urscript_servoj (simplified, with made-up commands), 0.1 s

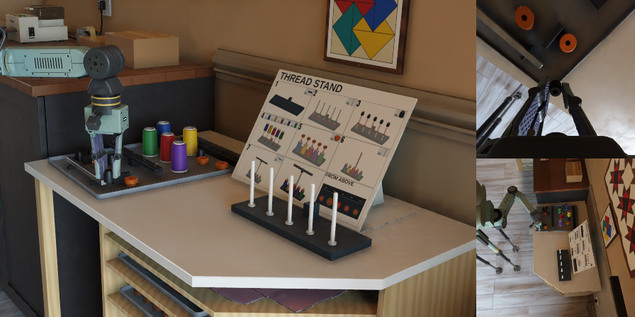R joints -74 84 90 140 94 94 80, 538 21 67, 0 0 -100, 56 -83 0, 22. Torso joints 604. Base. Camera -231 -1182 538, 67 68 -30, 72 -69 2
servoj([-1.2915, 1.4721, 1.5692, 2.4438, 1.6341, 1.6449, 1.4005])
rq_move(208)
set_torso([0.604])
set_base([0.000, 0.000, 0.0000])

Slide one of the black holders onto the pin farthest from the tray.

servoj([-1.1213, 1.4970, 1.5012, 2.4000, 1.5706, 1.6740, 1.3140])
rq_move(255)
set_base([0.000, 0.000, -0.0001])
